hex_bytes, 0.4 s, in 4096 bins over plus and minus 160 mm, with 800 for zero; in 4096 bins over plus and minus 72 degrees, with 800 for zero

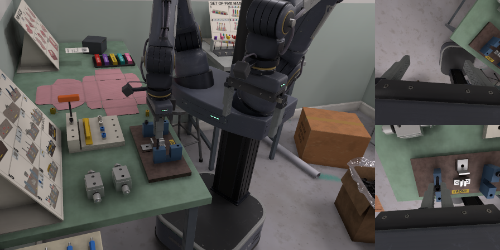R -50 508 776, 0 100 0, -34 0 94, 12. L 164 346 602, 0 100 0, -75 0 66, 110. Base. Camera 633, 4 52 85, 100 -7 0

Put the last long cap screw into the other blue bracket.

7F97F9A00800800800FFF7FF8047FE800800800000800800800
